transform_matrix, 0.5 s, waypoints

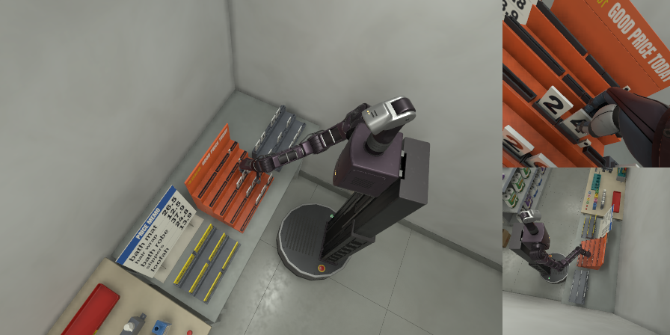R 508 -27 172, 8 -4 -100, 99 -14 9, 1, tips 13 34 105, 20 48 105, 5 47 106, -8 35 47, -18 35 43. Base. Camera 278 558 1483, 14 -42 -90, -95 -30 -1
matrix: 0.144 0.986 0.082 0.508 0.989 -0.141 -0.043 -0.027 -0.030 0.087 -0.996 0.172; gripper: 0.001; thumb: 0.013 0.034 0.105; index: 0.020 0.048 0.105; middle: 0.005 0.047 0.106; ring: -0.008 0.035 0.047; little: -0.018 0.035 0.043
base: 0.000 0.000 0.000

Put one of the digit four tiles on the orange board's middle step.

matrix: 0.144 0.986 0.082 0.507 0.989 -0.141 -0.042 -0.028 -0.030 0.088 -0.996 0.163; gripper: 0.000; thumb: 0.013 0.046 0.101; index: 0.019 0.044 0.104; middle: 0.005 0.040 0.103; ring: -0.008 0.035 0.048; little: -0.017 0.034 0.043
